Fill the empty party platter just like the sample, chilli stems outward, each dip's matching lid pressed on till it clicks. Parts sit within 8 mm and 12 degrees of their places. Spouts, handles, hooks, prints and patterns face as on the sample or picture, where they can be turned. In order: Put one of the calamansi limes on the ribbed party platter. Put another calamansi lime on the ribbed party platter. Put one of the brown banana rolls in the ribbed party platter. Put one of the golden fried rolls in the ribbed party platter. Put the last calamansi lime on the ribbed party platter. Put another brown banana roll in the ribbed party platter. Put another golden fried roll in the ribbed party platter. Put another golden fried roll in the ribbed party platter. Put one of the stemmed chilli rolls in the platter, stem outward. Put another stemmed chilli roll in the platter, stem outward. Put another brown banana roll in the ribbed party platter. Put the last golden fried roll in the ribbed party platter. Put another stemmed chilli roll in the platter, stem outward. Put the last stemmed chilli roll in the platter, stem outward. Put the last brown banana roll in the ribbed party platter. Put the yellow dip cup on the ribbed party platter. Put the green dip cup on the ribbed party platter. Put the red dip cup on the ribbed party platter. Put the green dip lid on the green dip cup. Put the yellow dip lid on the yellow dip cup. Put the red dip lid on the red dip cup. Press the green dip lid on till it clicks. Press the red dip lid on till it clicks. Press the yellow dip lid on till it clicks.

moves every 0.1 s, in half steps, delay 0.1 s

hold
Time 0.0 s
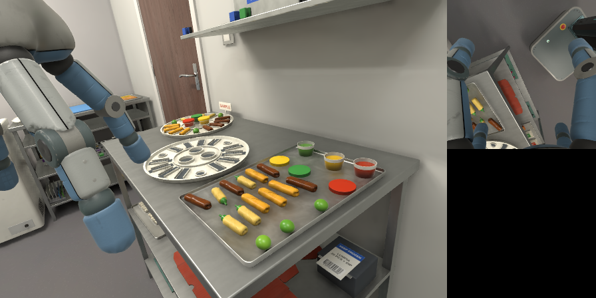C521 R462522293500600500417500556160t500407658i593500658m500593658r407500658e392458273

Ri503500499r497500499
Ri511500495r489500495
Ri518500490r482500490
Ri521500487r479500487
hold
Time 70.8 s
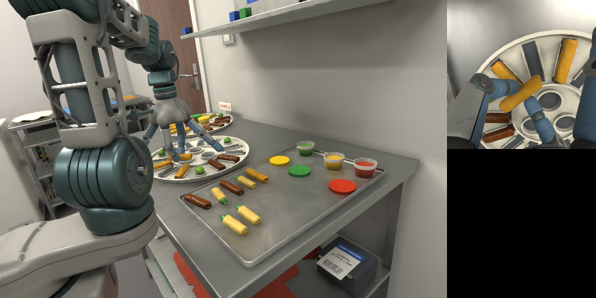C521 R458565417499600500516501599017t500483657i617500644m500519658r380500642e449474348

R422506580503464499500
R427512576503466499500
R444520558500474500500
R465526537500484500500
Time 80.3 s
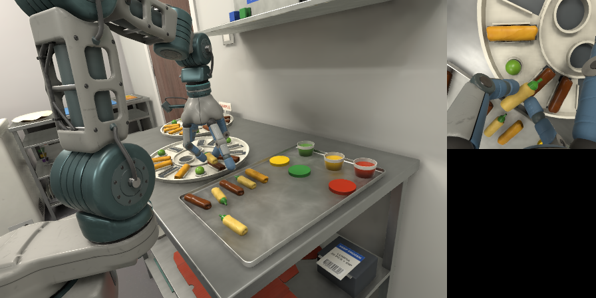C521 R480564412499600502588500548017t500483657i620500641m500519657r383500644e453475349

R459500600500502500500
R459500600500502500500
R459500600501502498500
R459500600499502497500
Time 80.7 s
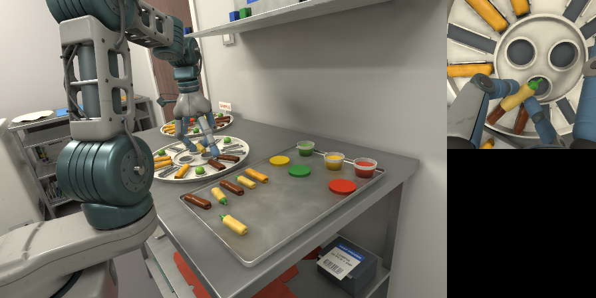C521 R473564431499600501588501547017t500483657i620500641m500519657r383500644e453477362

R459500600
R459502600500502500500
R460506599500504500500
R462512592
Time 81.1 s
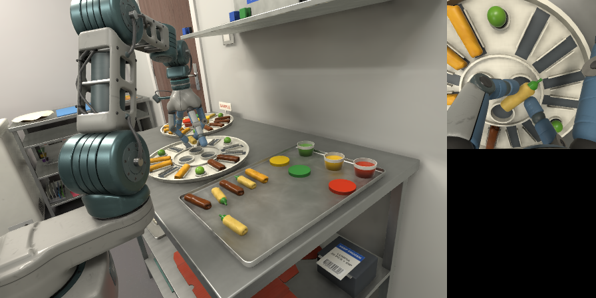C521 R463565455499600500589501545017t500483657i620500641m500519657r383500645e449483386

R472522570
R483528544
R494518520
R498506506501500498500
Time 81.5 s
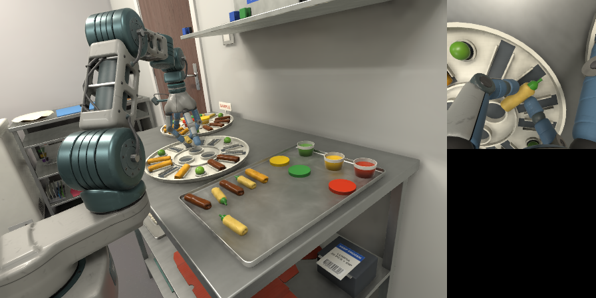C521 R459569465500600499590501544017t500483657i620500641m500519657r383500645e447487396

hold
hold
R498508499500502500500
R497516501500504500500
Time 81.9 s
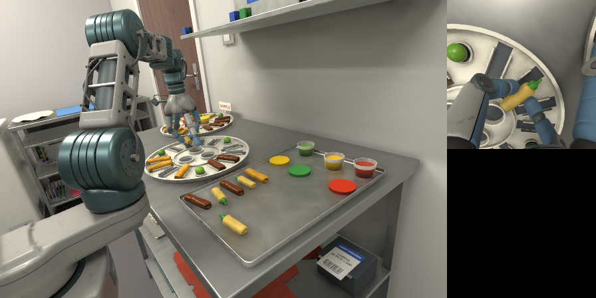C521 R459570466500600500590500544017t500483657i620500641m500519657r383500645e447488397

R497516501
R499510502502502501500
R500504500
hold
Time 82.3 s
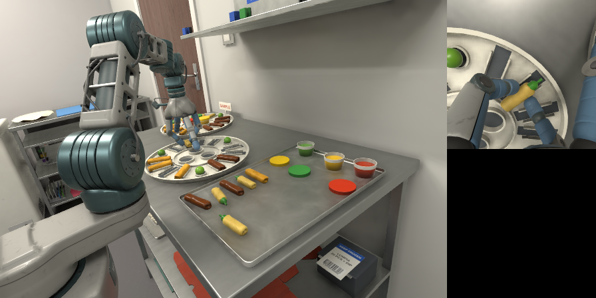C521 R458573466500600500591500542017t500483657i620500641m500519657r383500645e447488397

hold
R500502500m500499500
R501504498t500501500
Rt500499500m500501500
R501496498t500497500m500503500
